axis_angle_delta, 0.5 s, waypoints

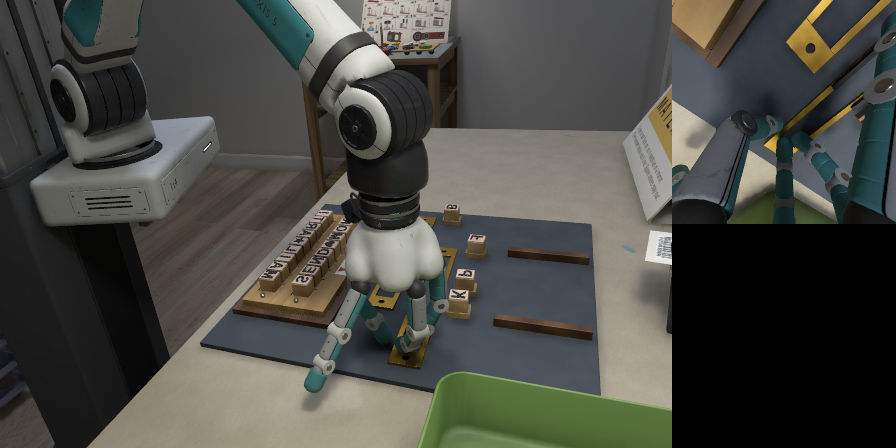R 515 -343 22, 0 0 -100, 89 -45 0, 12, tips 0 -15 147, 112 -36 130, 9 13 147, -5 8 144, -113 -36 129. Base. Camera 523 -822 408, -12 89 -45, 99 8 -10

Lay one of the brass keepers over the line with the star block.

position: -0.1 0.0 2.0; gripper: 2.1; thumb: 0.0 -0.1 0.0; index: 0.1 0.0 0.0; middle: 0.0 0.1 0.0; ring: -0.8 1.0 0.6; little: 0.0 0.0 0.1
